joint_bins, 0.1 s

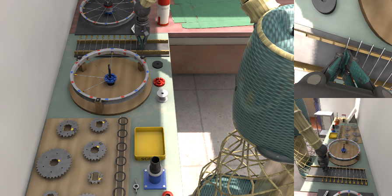R joints 135 30 -8 107 -34 -26 84, 659 -489 39, 1 0 -100, 98 18 1, 1. Torso joints 788. Base. Camera 375 949 1130, 12 -69 -72, -98 -18 0

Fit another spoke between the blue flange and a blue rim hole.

129 128 128 128 128 127 128 0 128 128 128 128
